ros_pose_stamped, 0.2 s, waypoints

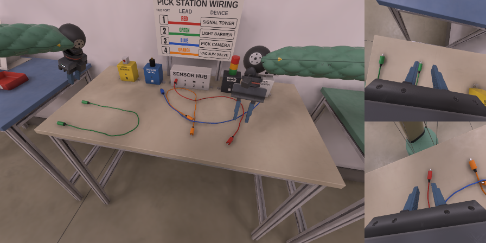R 595 -269 958, -39 18 -90, 42 91 0, 32. L 882 427 994, 16 40 -90, 94 -35 0, 32. Camera 146 -7 1384, 72 -6 -69, -9 -100 0
right_pose: {position: {x: 0.5954, y: -0.2694, z: 0.9577}, orientation: {x: -0.207, y: -0.953, z: -0.047, w: 0.218}}
right_gripper: {position: 0.0319}
left_pose: {position: {x: 0.8818, y: 0.4274, z: 0.9940}, orientation: {x: -0.801, y: -0.556, z: -0.183, w: 0.125}}
left_gripper: {position: 0.0324}

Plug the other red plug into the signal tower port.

right_pose: {position: {x: 0.5877, y: -0.2594, z: 0.9402}, orientation: {x: -0.293, y: -0.929, z: -0.068, w: 0.215}}
left_pose: {position: {x: 0.8818, y: 0.4276, z: 0.9939}, orientation: {x: -0.801, y: -0.556, z: -0.184, w: 0.125}}
